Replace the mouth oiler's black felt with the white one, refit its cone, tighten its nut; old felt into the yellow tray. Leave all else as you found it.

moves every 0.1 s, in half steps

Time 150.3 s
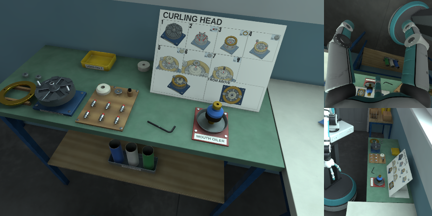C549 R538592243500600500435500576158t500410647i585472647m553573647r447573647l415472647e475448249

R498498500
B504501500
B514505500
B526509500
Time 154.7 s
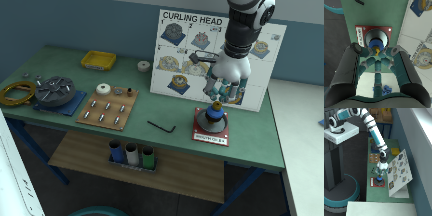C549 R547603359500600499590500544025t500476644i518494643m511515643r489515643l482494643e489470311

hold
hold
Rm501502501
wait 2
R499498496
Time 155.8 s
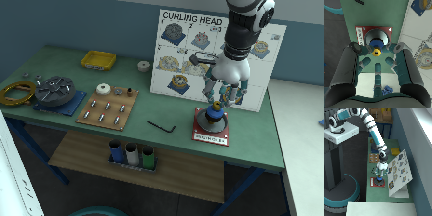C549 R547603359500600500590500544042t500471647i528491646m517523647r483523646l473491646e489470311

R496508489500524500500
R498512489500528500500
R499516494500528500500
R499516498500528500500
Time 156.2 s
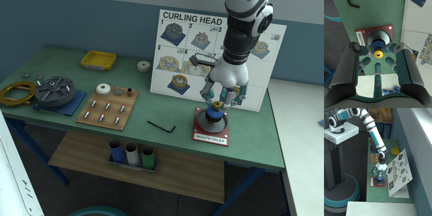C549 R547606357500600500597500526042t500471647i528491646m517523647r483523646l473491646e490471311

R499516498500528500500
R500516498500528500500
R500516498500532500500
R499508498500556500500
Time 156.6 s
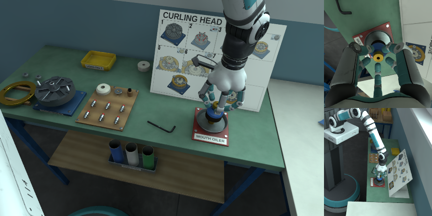C549 R547609357500600499600500504042t500471647i528491646m517523647r483523646l473491646e491474313

R499502498500574498500
R499498498500552498500
R499498498502520500500
hold
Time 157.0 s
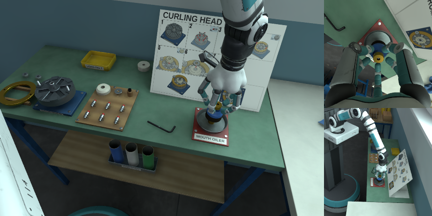C549 R547610357500600500595500468042t500471647i528491646m517523647r483523646l473491646e491474313

R500498498500500500500
hold
R499498498
hold
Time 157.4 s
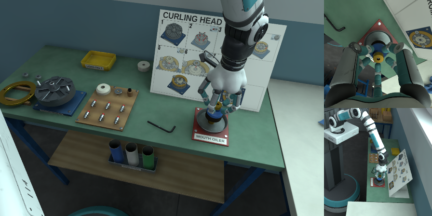C549 R547610357500600500595500468042t500471647i528491646m517523647r483523646l473491646e491474313

hold
R500498498500498500500t500504500i498501500m498497500r502498500l503501500
R500498498500496500500t500506500i496501500m497496500r503497500l504501500
R499498498500496500500t500506500m497496500r503497500l505502500
R499498498500496500500t500506500i496501500m496495500r503496500l505502500
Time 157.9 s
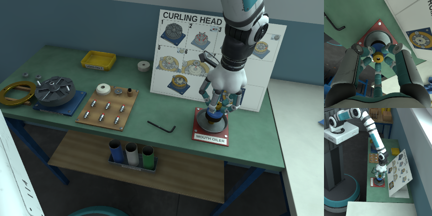C549 R547610357500600500595500470033t500476647i525492646m515520647r485521646l476492647e491474313

R499498498500494500500t500506500i496502500m496495500r502496500l505502500
R499498498500494500500t500506499i496502500m496495499r503496500l505501500
R499498496502494500500t500506499i496502500m499499499r503496500l505501500
R499500496502490500500t500501499i496501500r501500500l505502500
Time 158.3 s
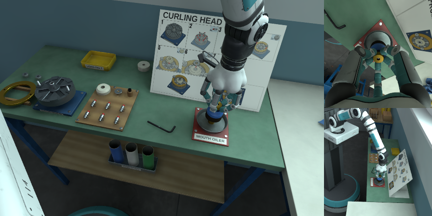C549 R547610357500600500597500474025t500481647i520494646m513518648r487517647l481494647e491474312

R500500498500480500500i495501500r500500499l500500499
R500498498500464500500t500505498i497501498m496494497r503496498l504501498
R500498498500438500500t500509496i492502495m493490495r507491495l509503495
R499498496500414500500t500513494i487504492m490486492r511486492l515506492
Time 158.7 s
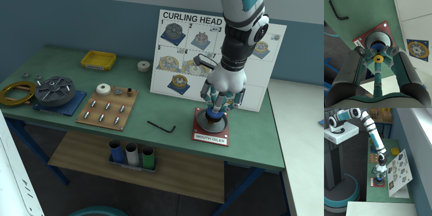C549 R547610357500600500600500502024t500482647i519495646m512517647r487516647l482493647e491474313

R499498498500400500500i486503492r511487491l515507491
R500498498500396500500
R500496498500394500500m491486492l514506492
R498496500502392500500
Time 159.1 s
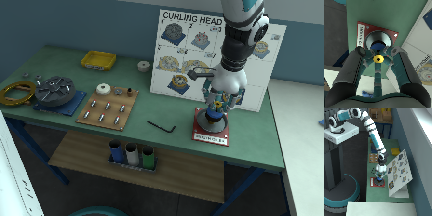C549 R547610357500600499571500570023t500483647i519495646m512517647r488516646l483494646e491474313

R498498500502392500500
R498498500500392500500
R498496500500392500500
R496496499500394500500
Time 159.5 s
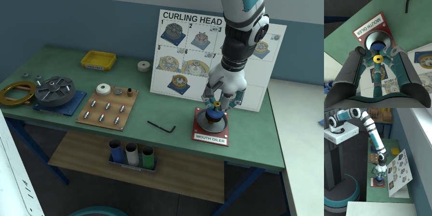C549 R547610357500600500499500600022t500482647i518495646m512516647r487516646l483494646e491474312

R496498499500394500500
R496498499500392500500i486502493m491487492r512488492l514507492
R496496499500392500500
R494496499500392502500
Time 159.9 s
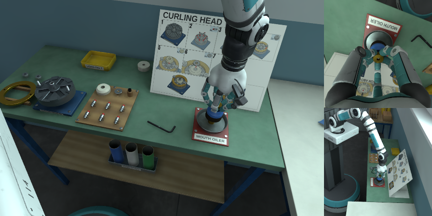C549 R547610357501600500428500570022t500482647i518494646m512516647r488515646l483494646e491474312

R494498499500392502500
R495498497500394500500
R495498497500394500500
R495498497500392502500
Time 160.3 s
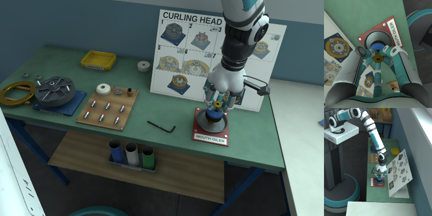C549 R547610357501600500400501498022t500482647i518494646m512516647r488515646l483494646e491474312

R495498497500406502500
R495498495500446500500
R495498495500482500500
Rt500513493m490489492r511489492
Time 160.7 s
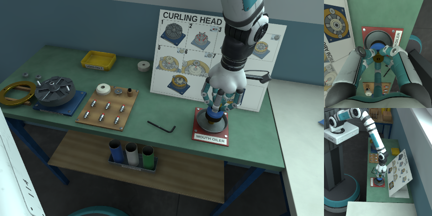C549 R547610358501600500411501455022t500482647i519494646m512516647r488515646l483494646e491473312

hold
R499498498500500500500
hold
hold
hold
R499498498500500500500
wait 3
R497498495500504500500t500511494i487502493m491490493r509491493l512506493
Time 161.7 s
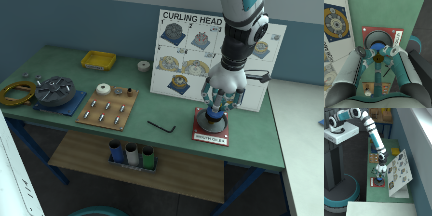C549 R547610358501600500411501454022t500482647i519494646m513516647r489516646l483494646e491474313

R495498495500506502500t500505498i495501498m496496498r504496498l505502498
R495498495500510502500t500499500i501500500m500501500r499500500l500499500
R497498495500516500500m500501500
R497498495500538500500m500501500r499501500l499500500
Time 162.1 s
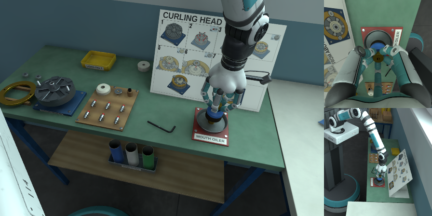C549 R547610358500600500408500461026t500480648i520493647m513517647r488516647l482493647e491473312

R497498495500564500500t500500499i501500499
R499500496500586500500t500499499i502500500m501502500r499502500l498500499
R499498496500600500500t500495499i505499500m503504500r497504500l496498499
R499498498500606500500t500495499m502503500r498503500l495498499
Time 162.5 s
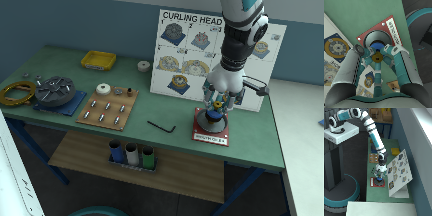C549 R547610357500600500402500519030t500477647i522493646m514519647r487518647l479493647e491473312

R500498498500608500500t500497499i502499500m501502500
R500498498500608500500l498500500
R500498498500606500500t500501500i499500500l500501500
R500498498500606500500
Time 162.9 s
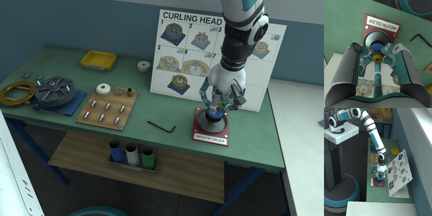C549 R547610357500600500445500583035t500474646i524492646m515520647r485520647l475492646e491474312

R499498498500608500500l501500500
R499498498500608500500
R499498498500606500500
R500498498500606500500
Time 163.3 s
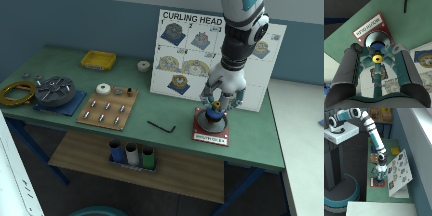C549 R547610357500600500521500598034t500475646i524492646m515520647r485520647l476492646e491474312

R500498498500608500500
R499498498500608500500
R499498498500606500500
R499498498500606500500
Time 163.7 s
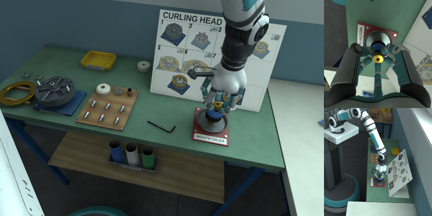C549 R547610357500600500584500554034t500475646i524492646m515520647r485520647l476492646e491474313

R500498498500608498500
R501498496500608498500
R499498498500606500500
R499498498500606500500
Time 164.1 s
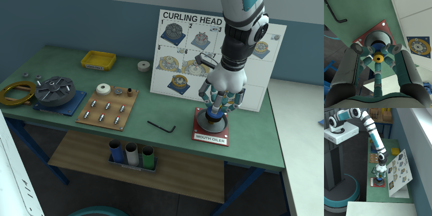C549 R547610357500600500597500477034t500475646i524492646m515520647r485520647l476492646e491474312

R499498498500608500500
R499498498500608500500
R500498498500606500500
R500498498500606500500
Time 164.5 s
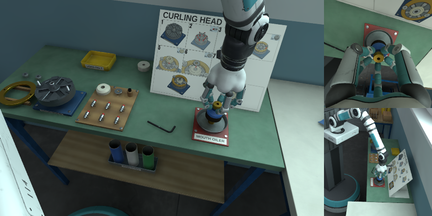C549 R547610357500600500560500420034t500475646i524492646m515520647r485520647l476492646e491474313

R499498498500608498500
R499498498500608498500
R499498498500606500500
R500498498500606500500
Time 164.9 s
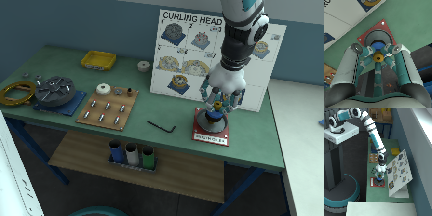C549 R547610357500600500475500403034t500475646i524492646m515520647r485520647l476492646e491474312

R500498498500576500500
R499498498500532500500
hold
hold
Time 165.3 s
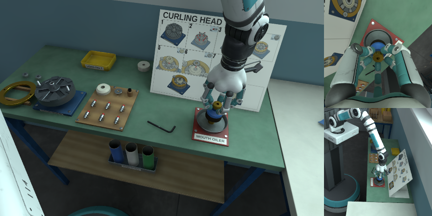C549 R547610357500600500444500417034t500475646i524492646m515520647r485520647l476492646e491474312

R500498498500498500500m499499500r501499500
R500498498500494500500t500504500i497501500m497496500r503496500l503501500
R499498496500490500500t500505500i496502500m496496500l504501500
R499498496500488500500t500505500i496502500m496495499r504496499l504502500
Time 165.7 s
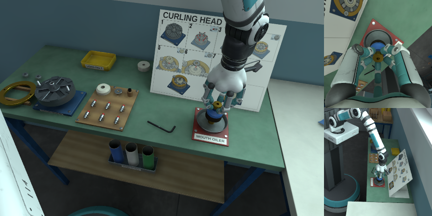C549 R547610357500600500447500415028t500478647i522493646m513518647r487517647l478493646e491474312

R500498498500478500500i496502500m496495499r504495499l504502500
R499498498500468500500t500499500i495501500m497495500r503496500l504502500
R499498498502462500500i500499500m500499500r500500499l505501500
R499500498502458500500t500506498i494501497m497495497r504496497l505501498
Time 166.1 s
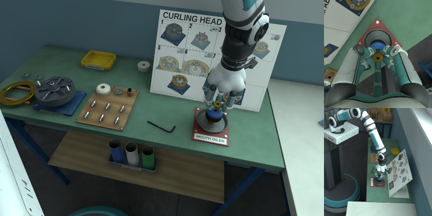C549 R547609357500600500467500406025t500477647i521494648m511516648r489515647l481494647e491474312

R500500498500434500500t500510496i488503494m493490493r507491494l510504494
R500500500500408500500t500513494i483505491m490486490r510487491l515506490
R498498500500396500500i484504491m491486491
R499498498502394500500l514505492
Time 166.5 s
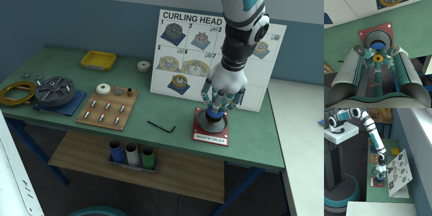C549 R547610357500600500527500404021t500480646i520496646m510516647r490514646l482494646e491474312

R499498498502392500500i484502492
R498498500500392500500m492486491l513505492
R498498500500394500500
R496498499500394500500
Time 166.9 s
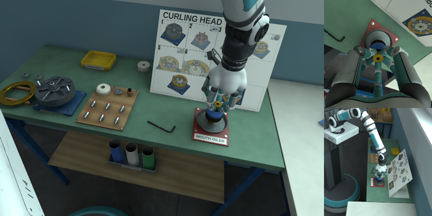C549 R547610357500600500587500451021t500480646i520496646m510516647r490515646l482494646e491474312

R496498499500392500500
R496498499500392502500
R496498499500392502500
R497498497500394500500
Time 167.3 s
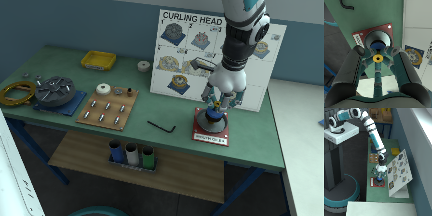C549 R547610357500600500596500529021t500480646i519496646m510516647r490515646l482494646e491474312

R495498497500394500500
R495498497500392502500
R495498497500392502500
R495498497500394500500
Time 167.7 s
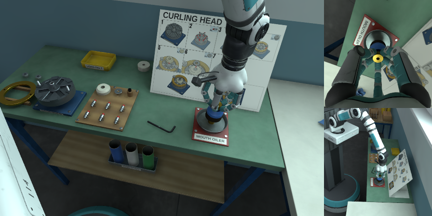C549 R547610357500600500547500588021t500480646i519496646m509516646r489515646l482494646e491474312

R495498497500394500500
R497498495500392502500
R497498495500392502500
R497498495500392500500i485501493m493485492l513506493
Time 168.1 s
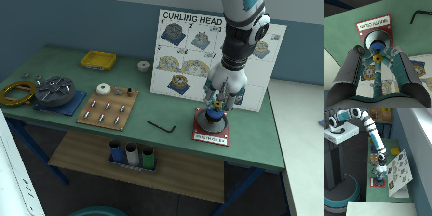C549 R547610358500600500479500598021t500480646i519496646m509516646r489514646l482494646e491474312

R497498495500392500500
R497498495500394500500
R497498495500394500500
R497498495500392500500
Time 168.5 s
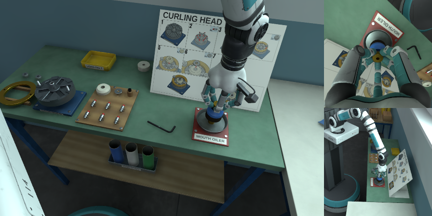C549 R547610358500600500416500554021t500480647i519495646m509515647r489514646l481494646e491473312

R499498496500392500500
R499498496500394500500
R499498496500394500500
R499498496500424500500
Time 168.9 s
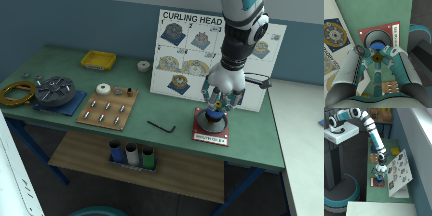C549 R547610357500600500405500468021t500480647i519495647m510515647r489514646l481494646e491473312

R499498496500468500500
hold
hold
Rt500508496i490501495m495491495r506491495l509504496
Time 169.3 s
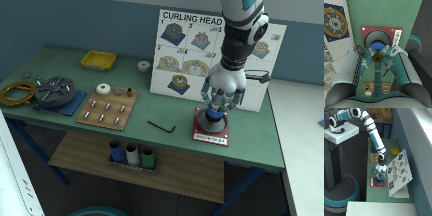C549 R547610357500600500411500455021t500480647i519495647m510515647r489514646l481494646e491473312

R500498498500504500500t500502499i498500499m499498499r501498499l502501499
R500498498500510500500t500499500i501500500m500501500r500501500l499500500
R500498498500516500500r500501500
R501498496500538500500t500499500m500500499r499500500
